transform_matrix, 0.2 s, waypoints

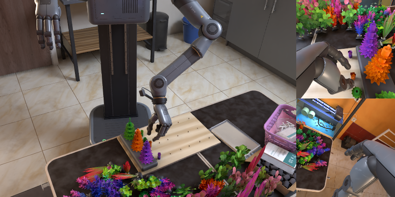R 500 -234 515, 0 0 -100, 100 0 0, 96, tips 17 -13 122, 29 106 123, 6 107 125, -18 107 121. L 540 100 67, 15 -43 -89, -81 -57 13, 12, tips 16 -26 124, 25 -66 125, 6 -44 75, -13 -40 66. Camera 1417 -81 929, -79 14 -60, 15 99 3
right matrix: 0.000 1.000 0.000 0.500 1.000 0.000 0.000 -0.234 0.000 0.000 -1.000 0.515; gripper: 0.096; thumb: 0.017 -0.013 0.122; index: 0.029 0.106 0.123; middle: 0.006 0.107 0.125; ring: -0.018 0.107 0.121
left matrix: 0.561 -0.813 0.155 0.540 -0.701 -0.566 -0.433 0.100 0.440 0.134 -0.888 0.067; gripper: 0.012; thumb: 0.016 -0.026 0.124; index: 0.025 -0.066 0.125; middle: 0.006 -0.044 0.075; ring: -0.013 -0.040 0.066

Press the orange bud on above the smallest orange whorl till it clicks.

right matrix: 0.000 1.000 -0.001 0.500 1.000 0.000 0.000 -0.234 0.000 -0.001 -1.000 0.515
left matrix: 0.560 -0.814 0.155 0.540 -0.701 -0.566 -0.434 0.100 0.441 0.134 -0.888 0.064; thumb: 0.016 -0.027 0.124; middle: 0.006 -0.044 0.074
